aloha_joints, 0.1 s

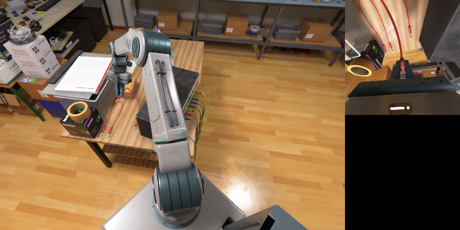R joints 34 56 26 70 -5 74 -133, 617 -145 987, -19 35 -92, -87 -49 0, 12. Torso joints 610. Base. Head -44 52. Camera -23 98 1615, 44 -43 -79, -70 -72 0
[0.600, 0.981, 0.453, 1.228, -0.090, 1.286, -2.321, 0.11, 0.610, 0.000, 0.000, 0.000, -0.771, 0.905]

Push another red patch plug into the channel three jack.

[0.600, 0.981, 0.453, 1.228, -0.090, 1.285, -2.321, 0.00, 0.610, 0.000, 0.000, 0.000, -0.771, 0.905]
